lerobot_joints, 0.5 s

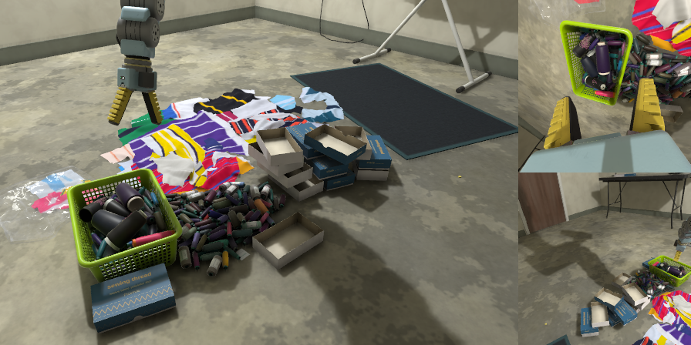R joints -39 -9 14 25 22 -16 -58, 363 86 285, 29 22 -93, -92 -19 -34, 92. Torso joints 19. Base. Camera 622 956 708, -50 -67 -56, -80 60 0
{"j1.pos": -39.2, "j2.pos": -9.5, "j3.pos": 13.8, "j4.pos": 25.0, "j5.pos": 22.4, "j6.pos": -16.4, "j7.pos": -57.8, "grip.pos": 100, "t1.pos": 19.3, "forward.pos": 0.0, "left.pos": 0.0, "turn_left.pos": 0.0}

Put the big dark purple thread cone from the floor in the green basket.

{"done": true}
